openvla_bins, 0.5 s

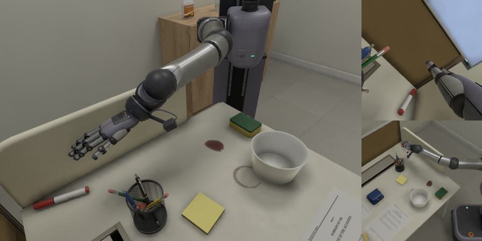R -160 83 520, -20 84 50, -87 8 -48, 25, tips 47 87 63, 22 120 82, 4 128 86, -15 121 82. Camera 1262, -5 -79 -61

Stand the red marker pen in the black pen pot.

130 159 152 128 128 128 80 127 128 128 128 128 128 128 128 128 128 128 128
